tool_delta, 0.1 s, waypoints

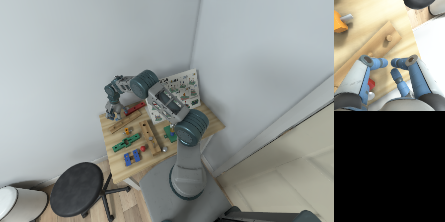R -372 741 524, -25 96 -8, -70 -12 70, 17, tips 0 -18 157, 18 0 157, 0 18 158, -93 0 157. Base. Head -28 52. Camera 794, 0 79 62, 100 0 0

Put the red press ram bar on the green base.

R506500503501500499501i500500500m500500499r502500501 B500500500 E501500
